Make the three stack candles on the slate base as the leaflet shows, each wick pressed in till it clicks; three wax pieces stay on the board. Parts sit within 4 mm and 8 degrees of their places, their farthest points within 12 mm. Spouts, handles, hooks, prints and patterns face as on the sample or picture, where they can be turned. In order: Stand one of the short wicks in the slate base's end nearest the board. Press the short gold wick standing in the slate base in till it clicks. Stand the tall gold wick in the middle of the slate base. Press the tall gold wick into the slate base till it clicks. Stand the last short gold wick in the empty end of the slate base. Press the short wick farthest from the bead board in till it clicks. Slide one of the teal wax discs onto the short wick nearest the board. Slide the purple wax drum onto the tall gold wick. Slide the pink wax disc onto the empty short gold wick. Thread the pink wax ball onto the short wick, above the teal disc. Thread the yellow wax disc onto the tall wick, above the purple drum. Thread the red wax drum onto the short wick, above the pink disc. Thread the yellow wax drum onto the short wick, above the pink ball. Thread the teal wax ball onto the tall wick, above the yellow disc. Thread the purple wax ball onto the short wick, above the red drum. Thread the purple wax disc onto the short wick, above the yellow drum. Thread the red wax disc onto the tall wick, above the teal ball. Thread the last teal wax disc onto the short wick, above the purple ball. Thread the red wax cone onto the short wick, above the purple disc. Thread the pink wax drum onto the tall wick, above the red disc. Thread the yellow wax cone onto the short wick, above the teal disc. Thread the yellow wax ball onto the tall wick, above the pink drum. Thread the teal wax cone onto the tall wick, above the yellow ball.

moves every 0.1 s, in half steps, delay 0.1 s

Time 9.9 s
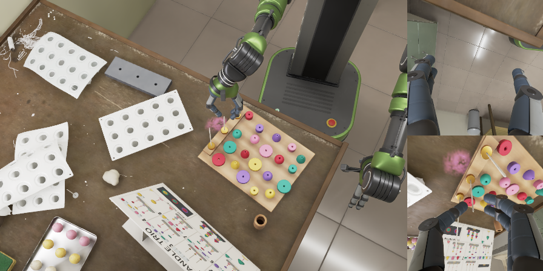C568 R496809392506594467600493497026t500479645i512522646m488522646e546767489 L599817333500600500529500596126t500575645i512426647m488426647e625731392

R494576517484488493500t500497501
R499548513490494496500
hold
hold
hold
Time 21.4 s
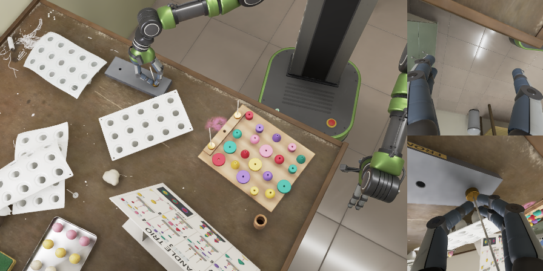C568 R432826437522589461597478504009t500486645i512513646m488512646e520762484 L599817333500600500529500596126t500575645i512426647m488426647e625731392

R503468503t500495500i500504500
R503478501
hold
hold
hold
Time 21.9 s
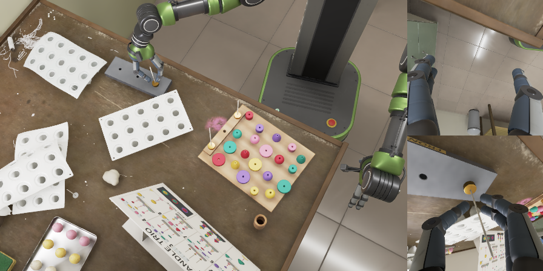C568 R433822438522589461597478504018t500482645i512517646m488517647e521763485 L599817333500600500529500596126t500575645i512426647m488426647e625731392

R506478498
R512462491500498500500t500499500i500501500m500501500
R535460462499496503500
R560468431500492504500t500498500i500502500m500502500
R584482404500490504500i500502500m500502500
R595488389498488505500t500498500i500503500m500503500
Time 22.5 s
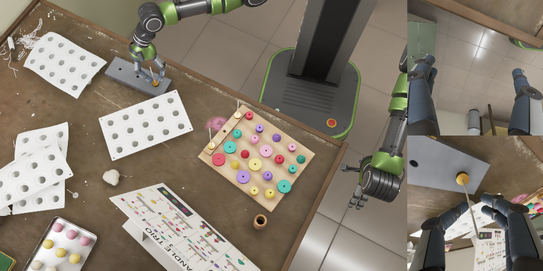C568 R438817431521590461598479506021t500480645i512518646m488518647e526764484 L599817333500600500529500596126t500575645i512426647m488426647e625731392

R600496384498488505500i500502500m500502500
R600498384498488505500t500498500i500502500m500502500
R600498384498488505500
R600498384498488505500t500498500i500502500m500502500
R602498384498488505500
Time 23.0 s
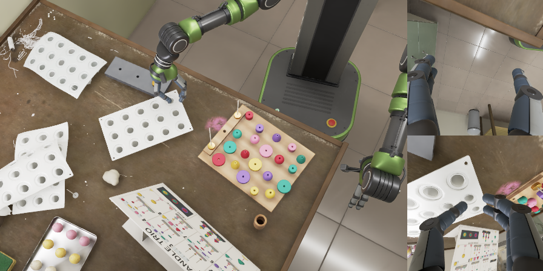C568 R456816410521590462598483514026t500478645i512521647m488521647e533765483 L599817333500600500529500596126t500575645i512426647m488426647e625731392

R600498384498488505500t500498500i500502500m500502500
R599502387498488505500
R595508393498488505500m500502500
R577520413498490505500t500499500i500501500
R556528436497492503500
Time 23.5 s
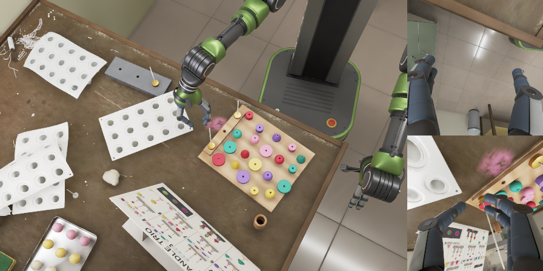C568 R475817388521591463597487522030t500476645i512523647m488523647e536765479 L599817333500600500529500596126t500575645i512426647m488426647e625731392

R533524465
hold
hold
hold
hold
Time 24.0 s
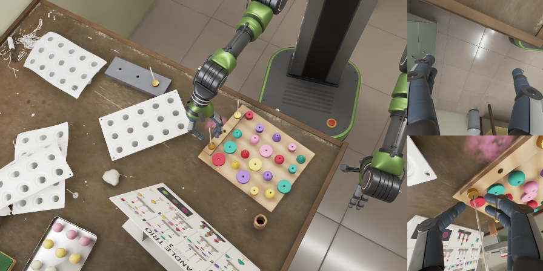C568 R482821380521591463596488525032t500475646i512524647m488524647e536765476 L599817333500600500529500596126t500575645i512426647m488426647e625731392

hold
hold
hold
R499498503
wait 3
R506508487
R509520475
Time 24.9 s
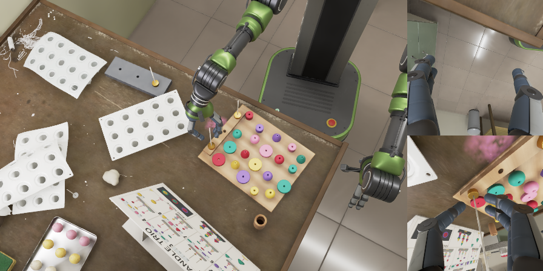C568 R482821379521591463596488525032t500475646i512524647m488524647e536765476 L599817333500600500529500596126t500575645i512426647m488426647e625731392

R510534466
R509542468
R508546477
R504542490
R503530497
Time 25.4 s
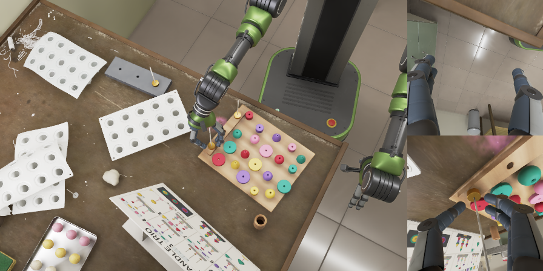C568 R484829374521591463596488525032t500475646i512524647m488524647e534763472 L599817333500600500529500596126t500575645i512426647m488426647e625731392

hold
hold
R503502501502500499500t500504500i500496500m500495500
Rt500508500i500492500m500492500
R503502503502500499500t500503499i500497499m500497499
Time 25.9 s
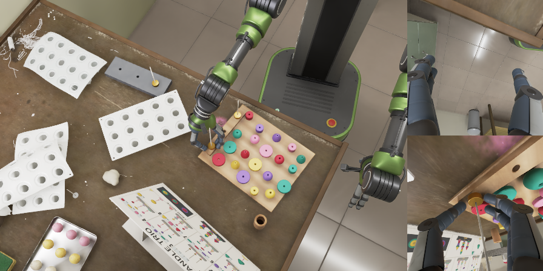C568 R484831373520591463596489525025t500479645i512521647m488521647e534763471 L599817333500600500529500596126t500575645i512426647m488426647e625731392

R503502503t500507498i500494498m500494498
R503498503t500508497i500493497m500493497
R501480504i500493498
R500458504i500493498m500496499
R497424514500502500500t500503500i500494499m500500501
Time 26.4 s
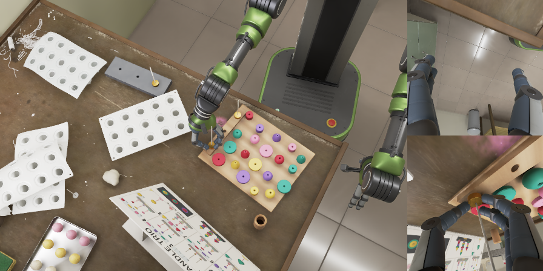C568 R484829374521591464596488525015t500483644i512519646m488513644e534763472 L599817333500600500529500596126t500575645i512426647m488426647e625731392

R496400527500504500500t500500501i500496499m500503501
R492378540500508500500m500503501
R487370548500510500500t500501499
R475372562500512500500t500503498i500495499m500500501
R460384572500514500500t500505498m500499500
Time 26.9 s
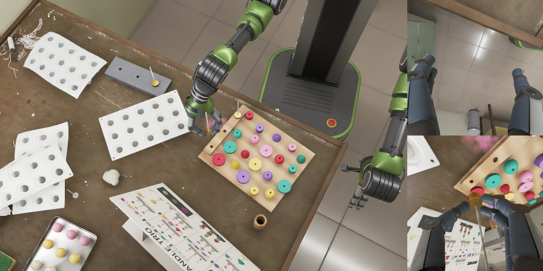C568 R481807381518591462597489520018t500482645i512519646m488515646e536765477 L599817333500600500529500596126t500575645i512426647m488426647e625731392

R439408585500516500500i500494498m500498499
R422434596500518500500t500506499i500493498m500497499
R409462601500522500500t500506498i500492498m500497499
R402480604500522500500
R398492606502524499500t500504499m500499500
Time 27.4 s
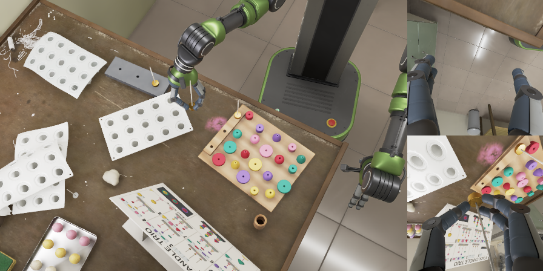C568 R466794399513591460599489507015t500484644i512519647m488512645e535765481 L599817333500600500529500596126t500575645i512426647m488426647e625731392

R397496604502524499500t500502500i500493498m500501501
R397498604500524500500t500501500i500494498m500502501
R397498604501524502500
R396498606501524502500
R396498606501524502500i500495499
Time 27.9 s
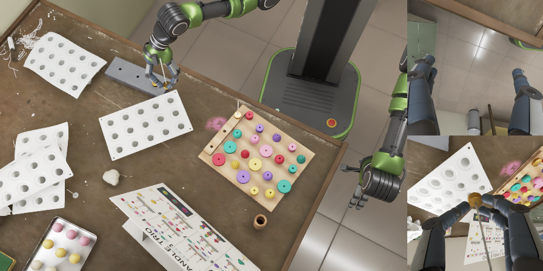C568 R444794419507591458599488491017t500482645i512519646m488513645e530765482 L599817333500600500529500596126t500575645i512426647m488426647e625731392

R395498604501522502500t500504499i500494499
R397502604500524500500t500503499i500495499
R399512603501524502500t500504499i500494498
R406530598500524500500t500503499
R422562581501522502500t500504499
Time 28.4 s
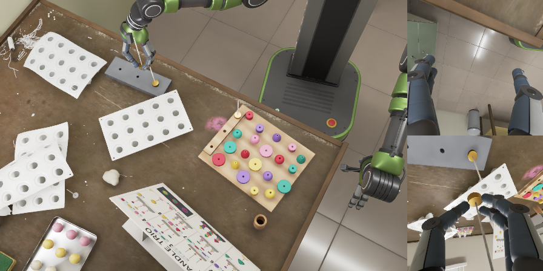C568 R423796438501591458596488476017t500482645i512518647m488513645e520762484 L599817333500600500529500596126t500575645i512426647m488426647e625731392

R441594562503520501500t500505499i500493498m500499500
R464618540503516501500t500506498m500498499
R484626519501512502500t500507497i500492497m500497499
R497612508501508502500t500508497i500491497
R503588503501506502500t500507498
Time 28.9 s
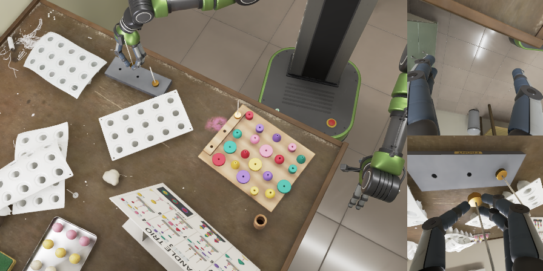C568 R415815446497591458593488466015t500483644i512519647m488511645e517761485 L599817333500600500529500596126t500575645i512426647m488426647e625731392

R504554500i500489496m500498499
Rt500505499i500490497m500499500
R503508501t500502500i500492498m500502501
Ri500493498m500504501
Rt500502499i500494498m500503501
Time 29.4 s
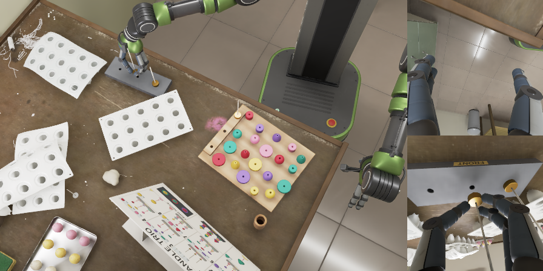C568 R415824446495591459593489464016t500482645i512518647m488512645e517761485 L599817333500600500529500596126t500575645i512426647m488426647e625731392

Rt500503499
hold
hold
hold
R503496501
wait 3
R503504503
R503512503
R504516505
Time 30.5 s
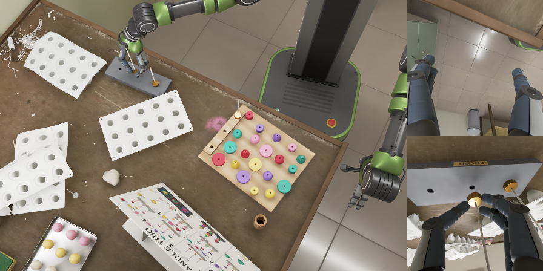C568 R415824446495591459593489464017t500482645i512518647m488513646e517762485 L599817333500600500529500596126t500575645i512426647m488426647e625731392

R501518504
R501516504
R501516502
R503514501
R503514501t500503499i500496499
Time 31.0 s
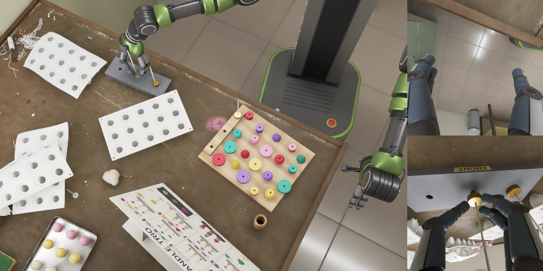C568 R415828447495591459593489464017t500482645i512518647m488513646e517761485 L599817333500600500529500596126t500575645i512426647m488426647e625731392

Rt500501500i500499500
Rt500499500i500501500m500501500
Rt500498500i500502500m500503500
Rt500496500i500503500m500504500
Ri500503500m500504500
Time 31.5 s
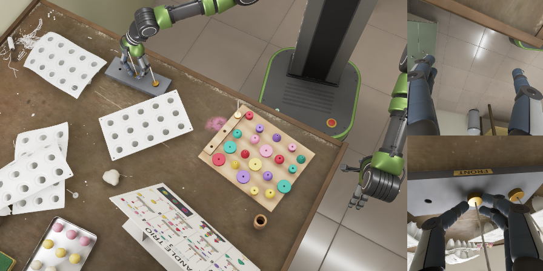C568 R415830447495591459593489464020t500480646i512520647m488515646e517761485 L599817333500600500529500596126t500575645i512426647m488426647e625731392

Ri500502500m500505501
Rm500504501
Rm500504501
hold
hold
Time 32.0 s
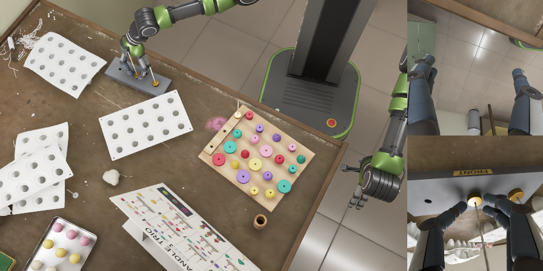C568 R415830447495591459593489464027t500477646i512522647m488521647e517761485 L599817333500600500529500596126t500575645i512426647m488426647e625731392

R501494502499500496500
R501490502495502493500
R500484500494502490500
R500484500494500490500
R502482499495500487500
R501484502496500489500
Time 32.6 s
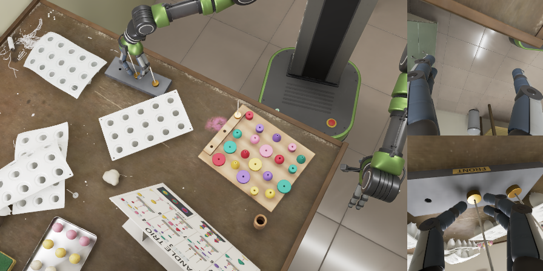C568 R415828447500590456592483464027t500477646i512522647m488521647e514760485 L599817333500600500529500596126t500575645i512426647m488426647e625731392

hold
hold
R503496501499500498500
Rt500505500i500495500m500496500
Ri500494500m500495500
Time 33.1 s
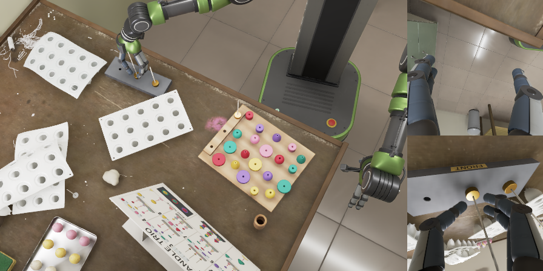C568 R415827447504589455591478464027t500477646i512522647m488521647e512760485 L599817333500600500529500596126t500575645i512426647m488426647e625731392

Rt500505500i500494500m500495500
Rt500505500i500494500m500495500
Rt500505500i500494500m500495500
Rt500505500i500494500m500495500
Rt500505500i500494500m500495500
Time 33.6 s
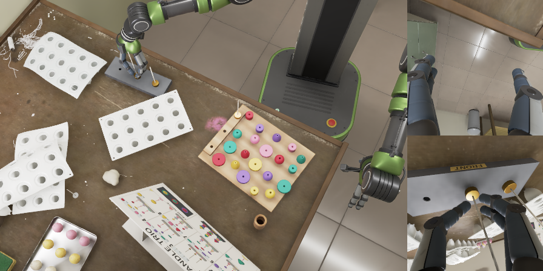C568 R415827447504589455591478464011t500486646i512513647m488514647e512760484 L599817333500600500529500596126t500575645i512426647m488426647e625731392

Rt500505500i500494500m500495500
Rt500505500i500494500m500495500
Rt500506500i500495500m500495500
Rt500501499i500498499m500499499
R503504503t500512494i500489495m500490496
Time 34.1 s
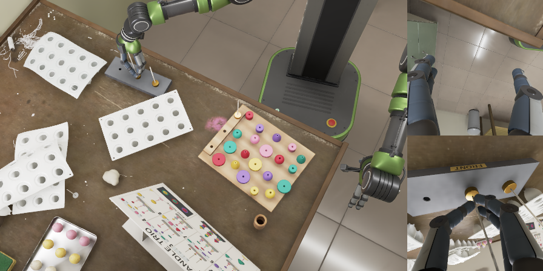C568 R415827447504589455591478464000t500493646i512506648m488507647e512760484 L599817333500600500529500596126t500575645i512426647m488426647e625731392

R503510503t500523485i500479488m500482490
R503514503t500530479i500474484m500477486
R503516501t500527481i500474484m500480488
R504520500i500476486
R504524500t500525483m500483490
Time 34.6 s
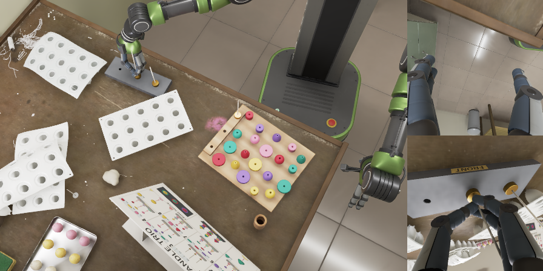C568 R415828447504589455591478464000t500498642i512504645m488500643e512759484 L599817334500600500529500596126t500575645i512426647m488426647e625731392

R504526500
R506528500
R507530501
R509526501
R509518501
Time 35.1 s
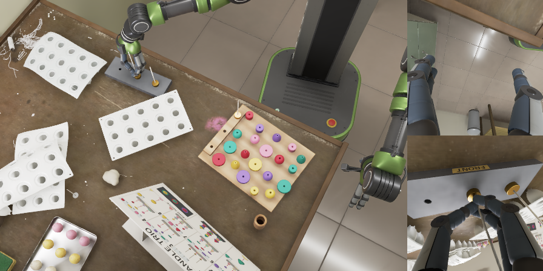C568 R414828447504589455591478464000t500497642i512505644m488500643e511759484 L599817334500600500529500596126t500575645i512426647m488426647e625730391

R509508501t500520488i500481491m500487493
R506498500t500507497i500493498m500496498
R506486500t500499500i500501500m500501500
R506476500t500498500i500502500m500502500
R506466500t500501499i500500499m500499499
R504462500t500501499i500500499m500500499
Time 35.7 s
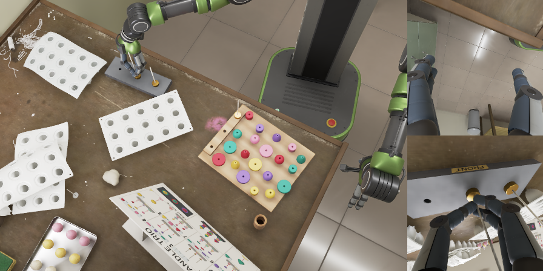C568 R415827447504589455591478464000t500494644i512506645m488502644e512760484 L599817333500600500529500596126t500575645i512426647m488426647e625731392

R505466502t500496499i500506500m500507500
R503476503t500490500i500512501m500512502
Rt500488501i500511502m500513503
Rt500491502i500506502
Rt500496502i500502501m500506502
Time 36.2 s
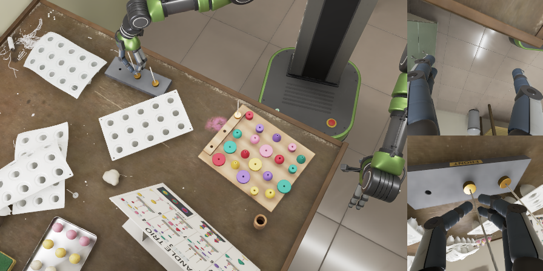C568 R415822447504589455591478464014t500483644i512516646m488513645e513760485 L599817333500600500529500596126t500575645i512426647m488426647e625731392

Rt500500501m500503501
hold
R503494501m500501500
R503482503
R511468511500502500500t500499500m500501500
R537464528501506502500
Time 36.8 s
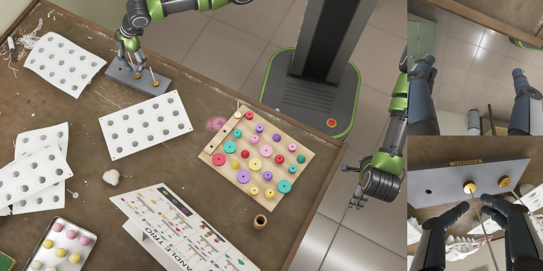C568 R415821447504589455591478464018t500482645i512517647m488517647e513760485 L599817333500600500529500596126t500575645i512426647m488426647e625731392

R568470542501510502500i500501500m500501500
R604480529501514502500
R626488501501516502500t500499500m500502500
R635494472501518504500i500501500m500501500
R637498456503518503500t500499500i500502500m500502500
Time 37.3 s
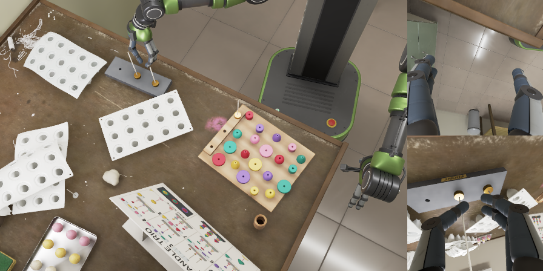C568 R431816451499589455588479457021t500481645i512518647m488518647e534766489 L599817334500600500529500596126t500575645i512426647m488426647e625731392

R636500446503518503500t500499500m500501500
R635500444503518501500t500498500m500501500
R637502443501516502500t500499500m500501500
R637502443501516502500t500498500i500501500
R635502444501516502500t500499500m500501500
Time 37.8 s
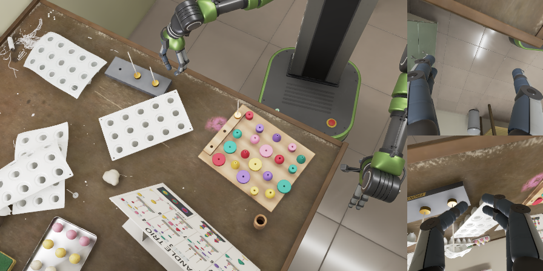C568 R458817440491590458582482446024t500479646i512520647m488520647e555766497 L599817333500600500529500596126t500575645i512426647m488426647e625731392

R635500444501518502500t500499500i500502500m500502500
R635500444501518502500
R635500444501518504500t500499500
R634502442501518504500m500501500
R634502442501518502500t500498500i500501500m500501500
